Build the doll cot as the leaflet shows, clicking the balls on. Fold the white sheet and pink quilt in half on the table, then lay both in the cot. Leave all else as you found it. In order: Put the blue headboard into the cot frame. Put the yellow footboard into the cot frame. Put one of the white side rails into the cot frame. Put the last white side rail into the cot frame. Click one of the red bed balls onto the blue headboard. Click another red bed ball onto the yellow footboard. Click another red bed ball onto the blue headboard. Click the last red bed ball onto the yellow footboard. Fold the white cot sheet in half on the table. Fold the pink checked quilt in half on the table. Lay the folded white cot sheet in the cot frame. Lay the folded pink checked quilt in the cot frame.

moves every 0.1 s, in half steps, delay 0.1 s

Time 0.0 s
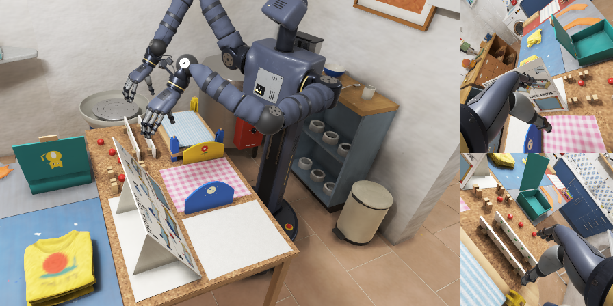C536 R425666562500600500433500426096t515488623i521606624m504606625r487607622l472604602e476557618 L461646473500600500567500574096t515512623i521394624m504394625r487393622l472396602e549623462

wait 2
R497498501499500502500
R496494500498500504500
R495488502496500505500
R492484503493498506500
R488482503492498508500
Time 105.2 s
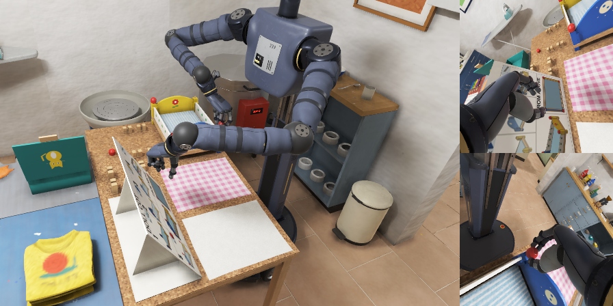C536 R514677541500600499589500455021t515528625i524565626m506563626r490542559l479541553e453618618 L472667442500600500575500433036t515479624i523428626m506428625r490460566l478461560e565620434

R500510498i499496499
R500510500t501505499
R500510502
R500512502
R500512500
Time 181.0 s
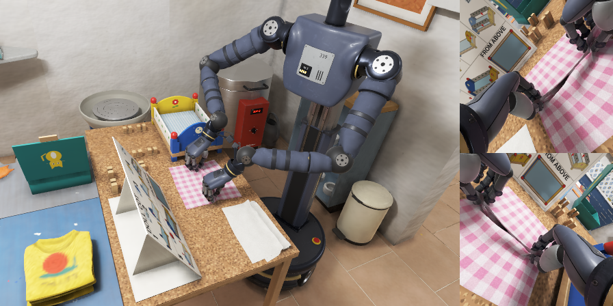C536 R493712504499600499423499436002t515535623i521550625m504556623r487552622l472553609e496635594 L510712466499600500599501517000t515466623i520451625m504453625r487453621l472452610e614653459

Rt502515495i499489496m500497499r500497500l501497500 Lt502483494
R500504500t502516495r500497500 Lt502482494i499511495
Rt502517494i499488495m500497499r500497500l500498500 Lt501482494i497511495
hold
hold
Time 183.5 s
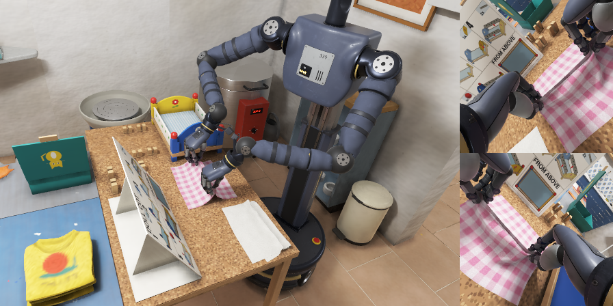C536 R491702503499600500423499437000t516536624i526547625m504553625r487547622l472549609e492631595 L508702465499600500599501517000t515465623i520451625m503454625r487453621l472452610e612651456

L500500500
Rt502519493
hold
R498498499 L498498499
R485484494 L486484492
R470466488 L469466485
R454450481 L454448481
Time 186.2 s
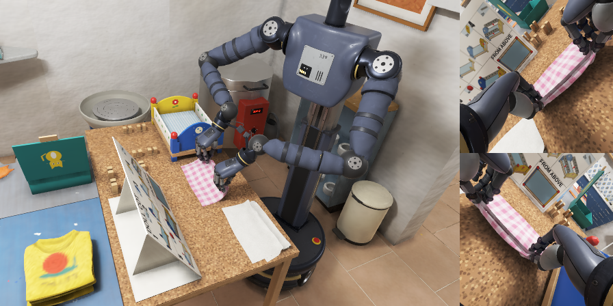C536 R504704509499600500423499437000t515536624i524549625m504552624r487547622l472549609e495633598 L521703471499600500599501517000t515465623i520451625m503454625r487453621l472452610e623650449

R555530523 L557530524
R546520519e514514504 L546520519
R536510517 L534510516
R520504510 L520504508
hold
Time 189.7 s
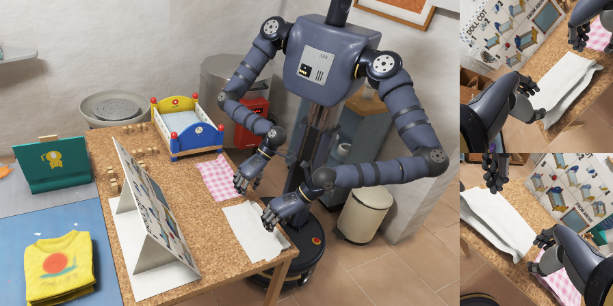C536 R545700460498600500423499436040t515519624i521575625m504574625r488575621l472577609e519653547 L565695419499600500598501518040t515481624i521426625m504426626r487425622l473423609e665627430

R515526465 L508548486
R505518487 L500532504
L498510504
hold
L500500500
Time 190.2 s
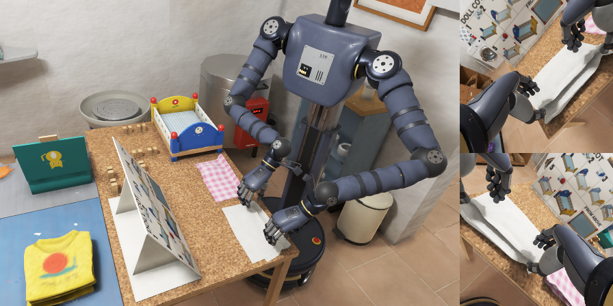C536 R548704454499600500423499436040t515519624i521575625m504574625r488575621l472577609e526653539 L567703416499600500598501518040t515481624i521426625m504426626r487425622l473423609e665628431

R502502501t500496500i500504500m500504500r500504500l500505500 L502502501t500504500i500496500m500496500r500496500l500496500
R505512504499494497500t500495500i500505500m500505500r500505500 L508512508500496500500t500505500i500495500m500495500r500495500l500495500
R507522509499490497500t500496500 L514522514500492500500
R506526511500492500500 L515530517500492500500
R505528509500494500500 L514532514500494500500
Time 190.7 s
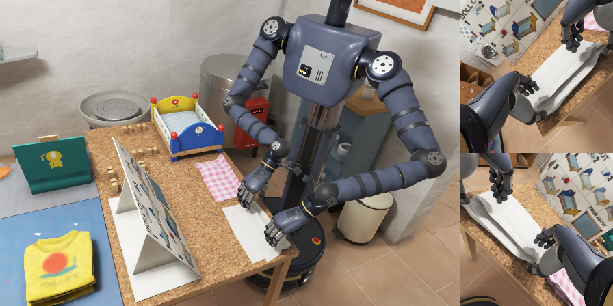C536 R549707455500600500426499432049t515515624i521579625m504579625r487580621l472582609e525654541 L569706417499600500598501521049t515485624i521421625m504421626r487421622l473419609e666629432

R503526503 L508530508500496500500
R500520500 L501522503
R500510500 L500512500
hold
hold
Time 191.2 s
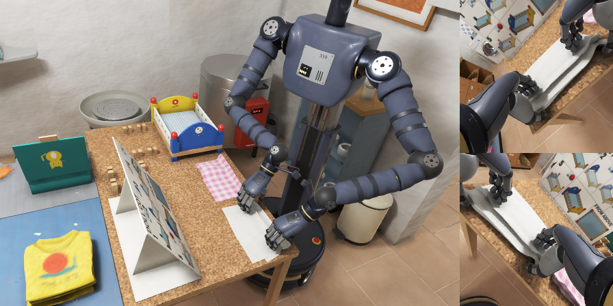C536 R550712455500600499428499431050t515514624i521579625m504579625r487580621l472582609e526655542 L570712419499600500597501524050t515486624i521421625m504421625r487420622l473418609e667633435

L500504500
L500506500m501500500
hold
L502506501
Lm500499500
hold
R500502500t500505500i500496500m500496500r500496500l500497500 Lt500496500i500504500m500504500r500505500l500504500
R500504500t500506500i500495500m500495500r500495500l500496500 L502510501t500495500i500505500l500505500
Rt500506500i500495500r500495500l500496500 L502514501i500505500m500505500r500506500l500505500
R498506499i500495500m500495500r500495500l500496500 L502514501501500498500i500505500m500505500r500506500l500505500
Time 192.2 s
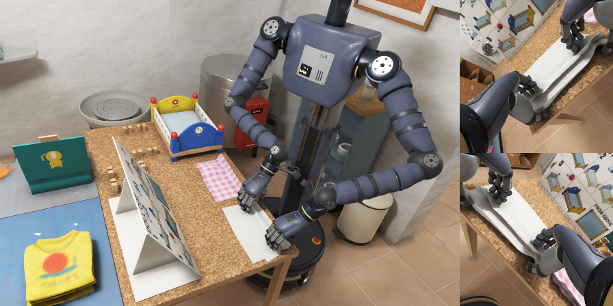C536 R550712456500600499428499431045t515516624i521576625m504577625r487577621l472579609e526655542 L570712419499600500597501524048t515486624i521423625m504423625r487424622l473422609e667633435

Rt500505500i500495500m500495500r500495500l500496500 Li500505500m500505500r500506500l500505500
Ri500496500m500495500r500495500l500496500 Lt501495500m500505500r500506500l500505500
Rt500506500i500495500m500495500r500495500l500496500 Lt501499500i500505500m500505500r500506500l500505500
Ri500495500m500495500r500495500l500495500 Li500506500m500505500r500506500l500505500
Rt501507499i500495500m500495500r500495500l500495500 Lm500505500r500506500l500505500
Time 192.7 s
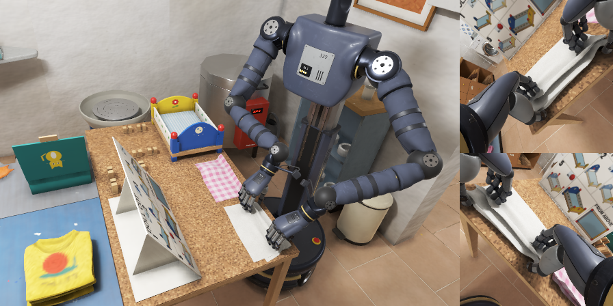C536 R550712456500600499428500431038t514517625i521570625m504570625r488569621l472573609e526655542 L570712419499600500597501524043t514486624i521426626m504430625r487433622l473430609e666633435

Rt501508499i500495500m500495500r500495500l500495500 Li500501500m500505500r500506500l500505500
R498506499t501507500i500494500m500495500r500495500l500494500 Lm500505500r500506500l500505500
Rt500505500i500494500m500495500r500495500l500494500 Lm500505500r500506500l500505500
Rt500504500i500493499m500495500r500495500l500494500 Lm500505500r500506499l500505500
Rt500505500i500497499m500495500r500495500l501494500 Lt501496500i500502500m500501500r500501500l500501500
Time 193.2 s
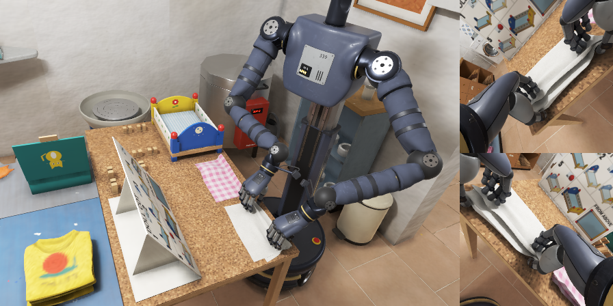C536 R550712455499600499428499431023t515526625i521566626m504562625r488561622l472564609e526655542 L569712419498600500597502524040t514487624i521427626m504436626r487443622l472438609e666633435

Rt500505500m500495500r500495500l501494500 Lt501488499i500506499m500502499r500493500l500497500
Rt500505500m500495500r500495500l500494500 Lt502480497i500510498m500504498r500493500
Rt500506500m500495500r500495500l500494500 Lt502475496i500512498m500506498l500498500
Rt500506500m500495500r500495500l500494500 Lt502477496i499510498m500506499r501500500l500501500
Rt500506500m500499500r500495500l500495500 Lt501486497i499509498m500506499r500503500l500504500
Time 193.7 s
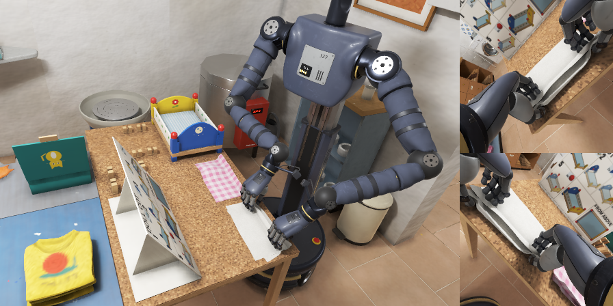C536 R550712455499600499428499431012t515532625i521563625m504556626r487553622l472554610e526655542 L570712419499600500597501524020t515473623i521434624m504441624r487439622l472437609e666633435

R499506502500500500500t500508499r500496500 Lt501493498i500509498m500506499r500505500l500505500
Rt500509499 Lt500495499i500508499r500505500l500505500
Rt500509499 Lt500495499i500507499m500505499r500504500l500504500
Rt500507500 Lt500494499i499507499r500504500l500504500
Rt500508499 Lt500494498i499508498m500506499r500504500
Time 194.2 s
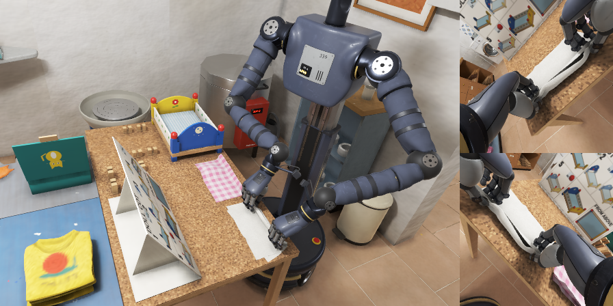C536 R550712456500600499428499431006t515538625i521563625m504556626r487547622l472549610e526655543 L569712419498600500597502524001t517460621i521441624m504447624r488445622l472443609e666633435

Rt500508499r500502500 Lt500493498i500509498m500507499r500504500l500503500
R496508498t501512496i499496499m500496499r500506500l500506500 Lt500492498l500503500
Rt501519492i499490497m500492497r500504500l500505500 Lt500491497i500508498m501508498r500502500
Rt502525490i499488497m501491497l500503500 Lt500489496i499509497r500503500l501503500
Rr500499500 Lm501508497
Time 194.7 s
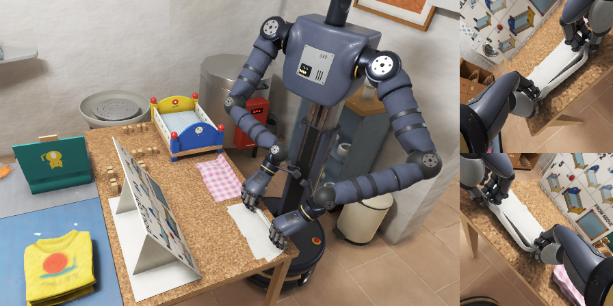C536 R550712456500600499428499431000t515542625i521561625m504555626r487552622l472553610e526655542 L569712419498600500597502524000t517460622i521444624m504448625r487450622l472448609e666633435

hold
Ll500501500
Lt500488496m501508497
hold
Li500509497
Li500510497m500509497r500501500
R493500497 L502506496l500501500
R485486494i500491497e485490494 L494492493t500487495
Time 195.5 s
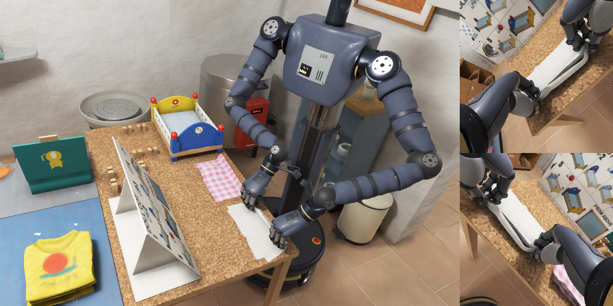C536 R550712456500600499428499431000t516543625i521559625m504555626r487551622l472554610e526655542 L569712419498600499597502524000t517461622i522444625m504449626r487452622l472450609e666633435

R479472489 L486478488t500486495i499510496m501509496
R477462488 L480464485m501509496
R476462490 L477460488i498511496
R480466492 L480462490
R485476494 L486474492t500485494
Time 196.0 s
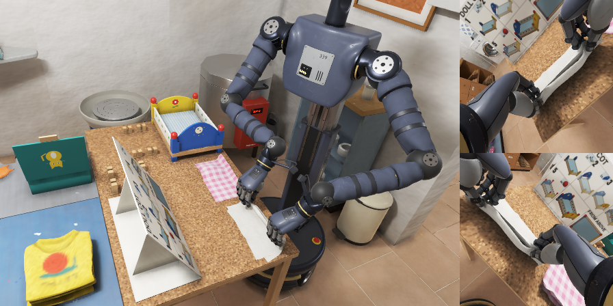C536 R545703453500600499428499431000t516544625i521559625m504556627r487551622l472554610e522652541 L565704416499600500597501524000t517462623i521445625m504450626r487453622l472451609e664631432

R493490497
hold
hold
hold
hold
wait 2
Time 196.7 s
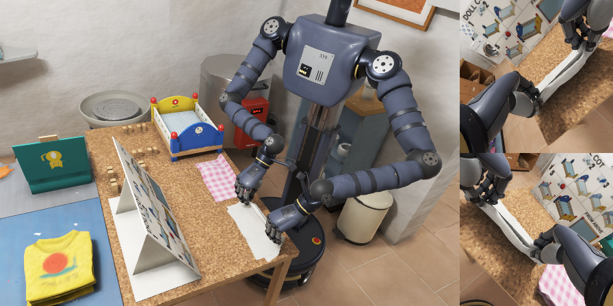C536 R543701452500600499428499431000t516544625i521559625m504556627r487551622l472554610e521651540 L563702415499600500597501524000t517462623i520445625m504450626r487453622l472451609e663630432

R487482495 L488482493
R473462487 L474460485
R456444480 L458440476
R448434474e468466482 L449430472
R444428473e465460479 L447424471
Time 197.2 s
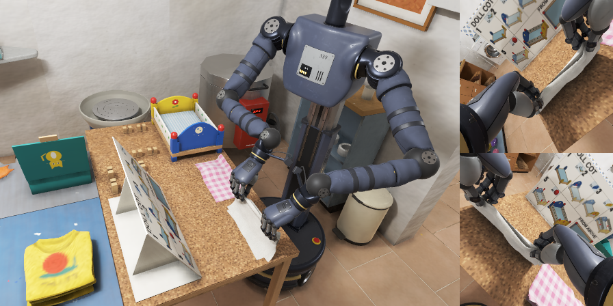C536 R537692448500600499428499431000t516544625i521559625m504556627r487551622l472554610e518648539 L557693412499600500597501524000t517462623i520445625m504450626r487453622l472451609e659628429

R448424474e469460481 L449420472
R454416476e474460480 L452414474497500501500
R458410481e474460478 L460410477
R468404484e477458477 L470404483500500500500e471462481
R477400488e480456474 L479398487e477456482
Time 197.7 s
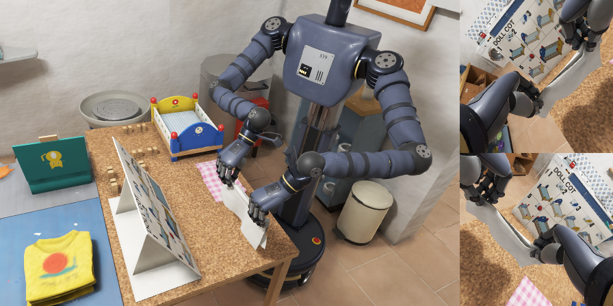C536 R524669441500600499428499431000t516544625i521559625m504556627r487551622l472554610e510637533 L544669405499600499597501524000t517462623i520445625m504450626r487453622l472451609e648622424

R485396494e485454474 L486394492e484456482
R492392499e487454473 L493392495
R494390498e478436474 L495390496
R494398498e469414476 L496396498
R494416500e468412484 L496414498
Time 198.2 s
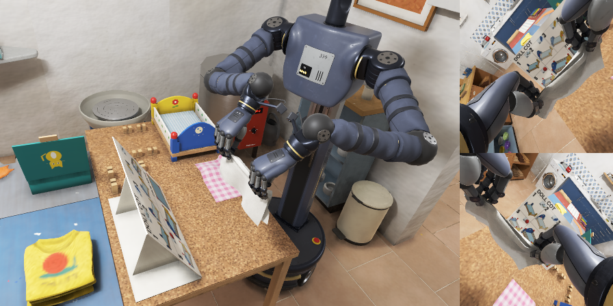C536 R521640439500600499428499431000t516544625i521559625m504556627r487551622l472554610e505623525 L541640403499600499597501524000t517462623i520445625m504450626r487453622l472451609e643610420

R496438500e475428492 L496438498
R497468501e486456496 L498466499
hold
R498502499
hold
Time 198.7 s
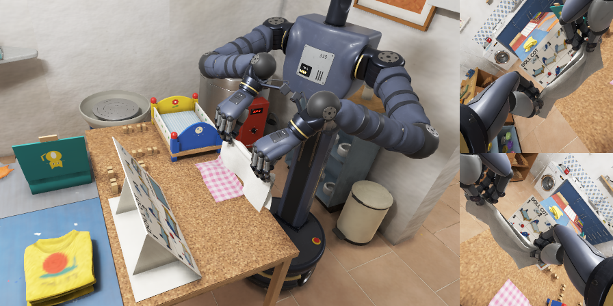C536 R520628439499600499428499431000t516544625i521559625m504556627r487551622l472554610e499607523 L540628403499600500597501524000t517462623i520445625m504450626r487453622l472451609e640604418

hold
hold
hold
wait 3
B499500497
B497500487
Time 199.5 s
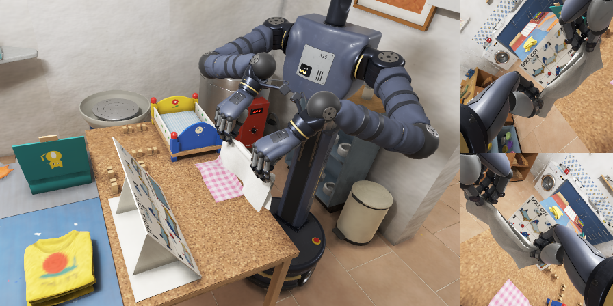C536 R520628439500600499428499431000t516544625i521559625m504556627r487551622l472554610e499607523 L540629403499600500597501524000t517462623i520445625m504450626r487453622l472451609e640604418

B494500472
R498502506 L499500504 B490500458
B487501446
R497502508 L498498506 B485501437
R498502506500502500500 B484501432
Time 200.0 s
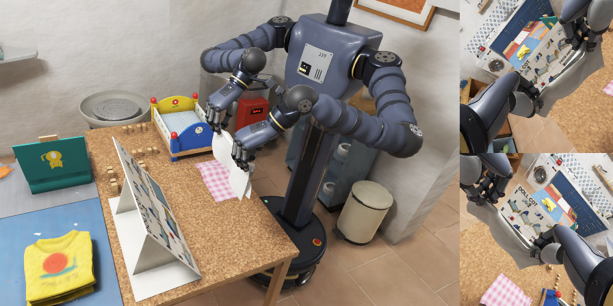C536 R510629454499600499420499440000t516544625i521559625m504556627r487551622l472554610e500607540 L526629415499600500599501512000t517462623i520445625m504450626r487453622l472451609e627604419

B483501430
R500502500 B483501429
B484501432
B486501438
B488501447
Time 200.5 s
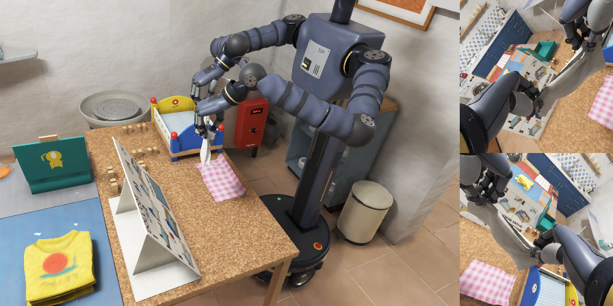C536 R495628491499600500407499464000t516544625i521559625m504556627r487551622l472554610e508607576 L500629450499600500599501485000t517462623i520445625m504450626r487453622l472451609e598604426

R500504498 B490501458
L502502494 B493500472
R502502496 B496500486
R501502494 L503502492
hold
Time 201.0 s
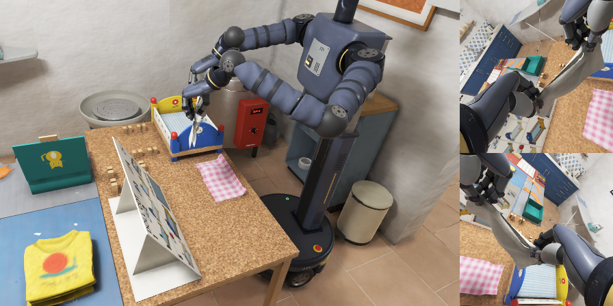C536 R492629512499600499403499477000t516544625i521559625m504556627r487551622l472554610e516608594 L491629470499600500596501471000t517462623i520445625m504450626r487453622l472451609e584604433

hold
hold
hold
hold
L500500500
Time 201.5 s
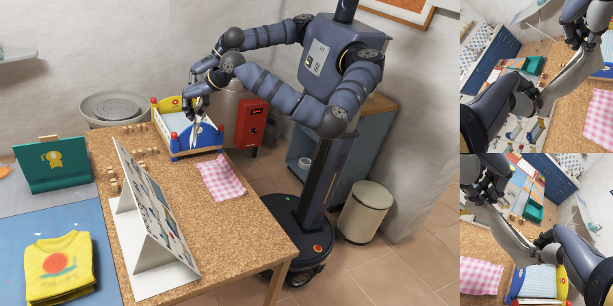C536 R492629511499600500403499477000t516544625i521559625m504556627r487551622l472554610e516608593 L491629469499600500596501471000t517462623i520445625m504450626r487453622l472451609e585604432

hold
R500500500
hold
hold
hold
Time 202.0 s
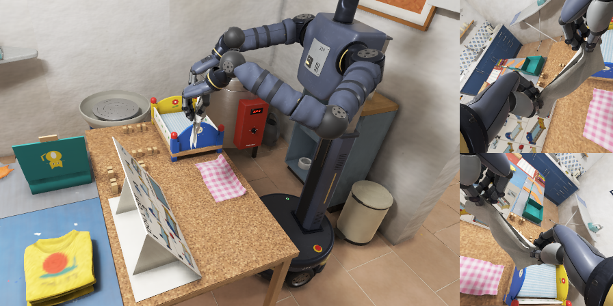C536 R492629511499600500403499477000t516544625i521559625m504556627r487551622l472554610e516608593 L491629469499600500596501471000t517462623i520445625m504450626r487453622l472451609e585604433

R487500522500496500500e494492527 L493500521500496500500
R470500546500490500500e490490558 L484500547500490500500
R453500573500486500500 L476498572500486500500
R445498588498482500500 L471498587500484500500
R442500593498482500500 L468498591500482500500
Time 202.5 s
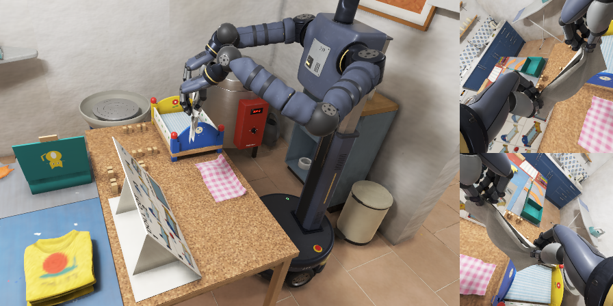C536 R484629522499600500405499469000t516544625i521559625m504556627r487551622l472554610e515607604 L487629481499600500598501479000t517462623i520445625m504450626r487453622l472451609e579604436

R442500591500482500500 L470500591500482500500
R441500589500480500500 L470500589500482500500
R441498589500480500500e515492581 L470498589500480502500
R442500591500482500500e518492574 L468498593498480502500
R442498591500482500500e519492564 L469500595498482500500
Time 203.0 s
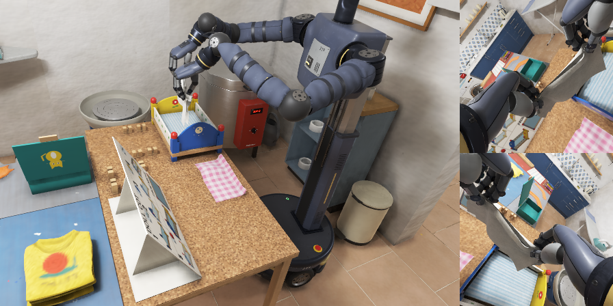C536 R468629546499600499412499452000t516544625i521559625m504556627r487551622l472554610e517607628 L477629506499600500600501497000t517462623i520445625m504450626r487453622l472451609e563604452

R442500591500482500500 L469500595500482500500
R439502589500482500500 L468502593500482500500e458482589
R441512585500482500500 L470510591500482502500e464484590
R446524576500484500500 L471522583500484502500e472492589
R461550556500488500500 L478550560500488500500e484492561
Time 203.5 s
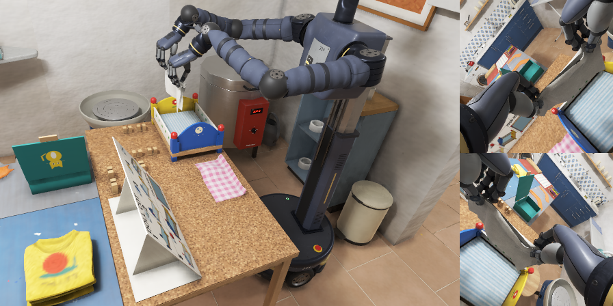C536 R452630570499600499422499438000t516544625i521559625m504556627r487551622l472554610e522605642 L468630532499600500599501515000t517462623i520445625m504450626r487453622l472451609e550600476

R476572530 L484574532500492500500e494490529
R487584510500498502500 L491584507e497494508
R494584497 L495586495e504518499
R497586494 L497588490e506536501
R498584498 L499588494e507542505
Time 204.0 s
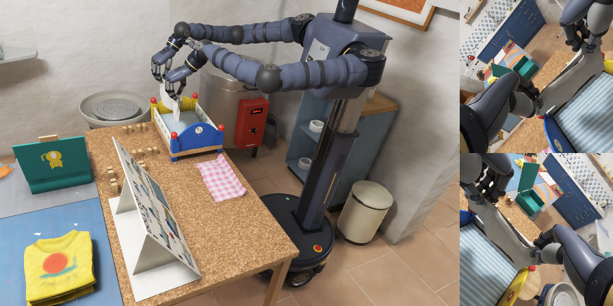C536 R446651575499600499425499434000t516544625i521559625m504556627r487551622l472554610e524612644 L465651538499600499598501520000t517462623i520445625m504450626r487453622l472451609e548600486

R507580505 L508582501e508542503
R517574510 L519576507e510540501
R532560516 L532564512e512540496
R543550518 L543554516e515542492
R545546522 L549550518e515538490
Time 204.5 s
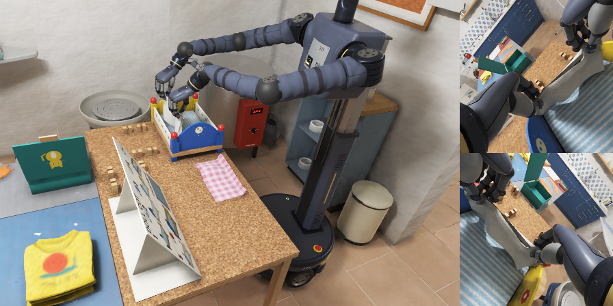C536 R451671578499600499425498434000t516544625i521559625m504556627r487551622l472554610e529620645 L469671540499600500598501520000t517462623i520445625m504450626r487453622l472451609e550611487

R545546522 L549550520e513532492
R545548522 L547550520
R545548522 L545548520
R545546522 L545548520
R545546522 L545548520
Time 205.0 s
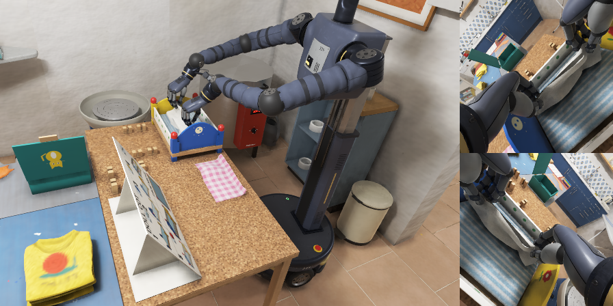C536 R463684584498600499425498434000t516545625i521559625m504556627r487551622l472554610e537624655 L482684546499600500598501519000t517462623i520445625m504450626r487453622l472451609e553620486

R545548522 L545548520e521542505
R543546522 L545546520e525546507
R541534519 L541534517
R534520515 L534520515
R519510509 L521510507
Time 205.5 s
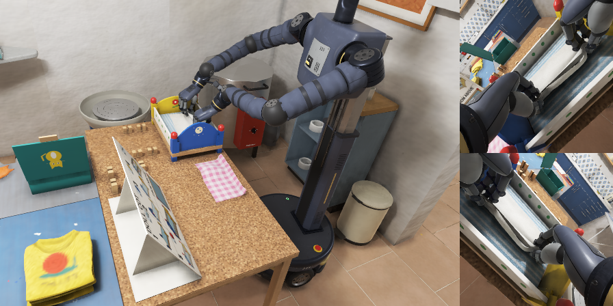C536 R475695589498600499425498434000t516545625i521559625m504556627r487551622l472554610e545626662 L493695552499600500598501520000t517462623i520445625m504450626r487453622l472451609e559630488

hold
hold
hold
R498498502t501517493i499493497m500493496r500503500l500502500 Lt500488496i500508497m500506497r500497500l499497500
R498496502t499500498i499503499m500504498r499512501l499510501 L500496500t499501499i501496499m500493499r500492500l498490501
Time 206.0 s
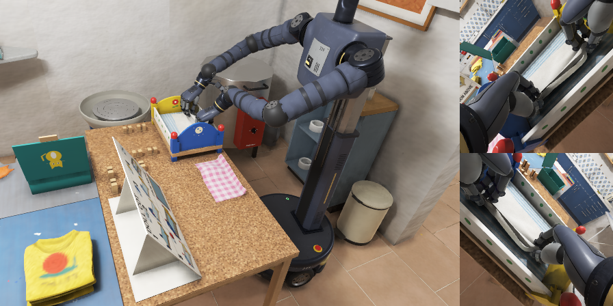C536 R477696590499600499425498434000t516544625i521559625m504556627r487551622l472554610e547626663 L495696553499600500598501519000t517462623i520445625m504450626r487453622l472451609e559631488

R498494500t499480500i500513500m500516499r500517501l499520500 L498494498t498516501i501483500m500482500r499475501l498478501
Rt499473500i500516501m500515499r501518500l501517500 Lt498521502i500480501m501479500r499474500l500477500
R497496496t499475500m500515500l501511499 L498496498t499519502i500484501m500486499r500482499
R497496496t500488499r500509499l501508499 L498496500t500509500m500489499r501492499l501491499
R498496498t500496500 L498496500t500503500l501495499
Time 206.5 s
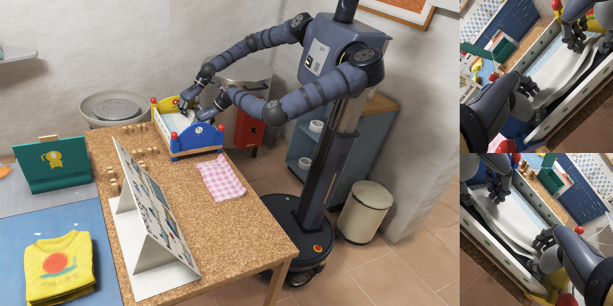C536 R476695590499600499425498434041t515519624i521576626m504574625r488572622l472574610e547625663 L494695552499600500598501519040t515482625i521425626m504429625r487425622l471425610e559631488

R498494498t500499500 L498494500
R498492498 L498492498
R500488498 L500488498l501499500
R500480500 L500480498
R500472500 L500472500
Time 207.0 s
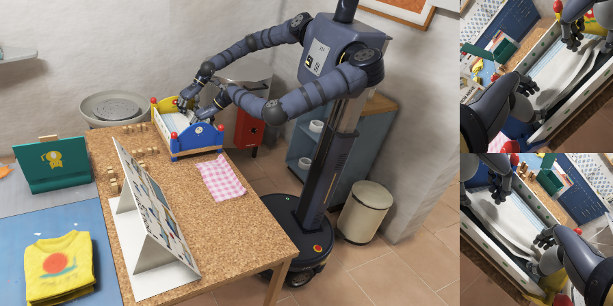C536 R475693590499600499425498434044t515517624i521576626m504577625r487576621l472579609e546625663 L494693552499600499598501519045t515483625i521424626m504424625r488423622l472421609e559630487

R502462500 L500458502
R502450500 L500442500e486472488
R505430495 L502420498e482462484
R516414488 L503404494e483456478
R537416473 L515402476
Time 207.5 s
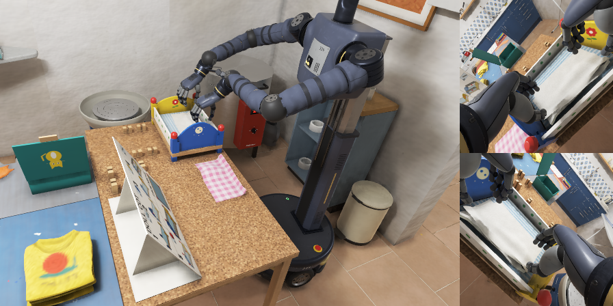C536 R476678589499600499425498434044t515517624i521576626m504577625r487577621l472579609e546620666 L494676552499600500598501519045t515483625i521424626m504424625r488423622l473421609e556624484

R553428458 L526412452
R565444447 L537434430500502500500
R570456438500502498500 L547454415
R571468430 L552474406e540486406
R571476426 L552490404e550488404
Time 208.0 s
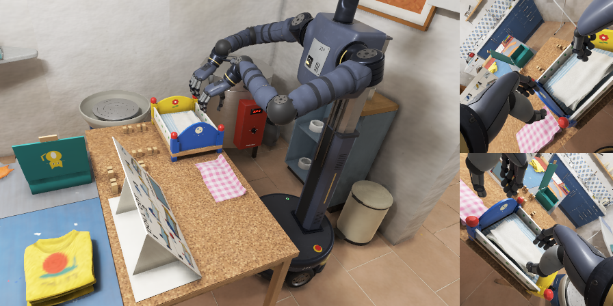C536 R493662576499600499424498435044t515517624i521576626m504577625r487577621l472579609e545617667 L504657535498600500598502519045t515483625i521424626m504423625r488423622l473421609e558617467

R566484422e467528452 L552504404e562494407
R562490419 L552514404500502498500e573498411
R557498414 L552524404e579498417
R550506408500502500500 L552532406e586498424
R540516406 L550542410e592500431
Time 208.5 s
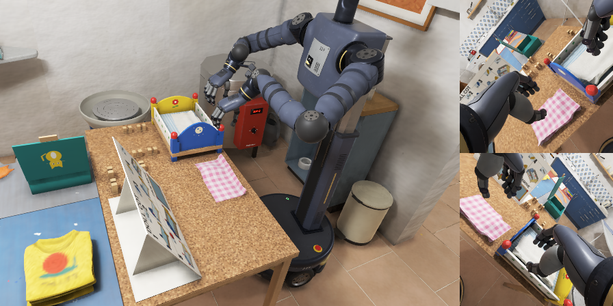C536 R510659554499600499424499435044t515517624i521576626m504577625r487577621l472579609e537626652 L518660509498600500598502518045t515483625i521424626m504423625r488423622l473421609e577615442

R531522405 L547548415e593498441
R524532406 L544560421500502498500e590498451
R518542409 L540568426e586498462
R511554416 L535578435e573504474
R506566425500502500500 L531586445e559512486
